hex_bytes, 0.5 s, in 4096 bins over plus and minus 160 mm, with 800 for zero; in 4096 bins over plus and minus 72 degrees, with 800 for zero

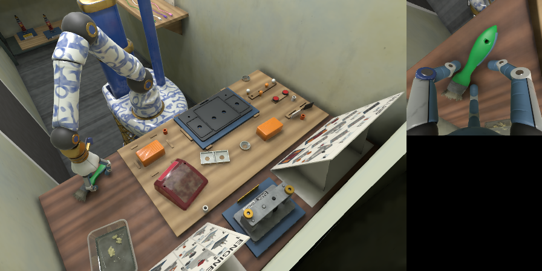R -425 800 433, 0 100 1, 91 0 -41, 58, tips 0 -37 147, 32 18 146, -32 18 146. Base. Camera 1574, -2 79 62, 100 2 0

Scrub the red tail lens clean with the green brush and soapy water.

800800800800800800BE38008697FA7BD7DE7F68397E17F2800800800
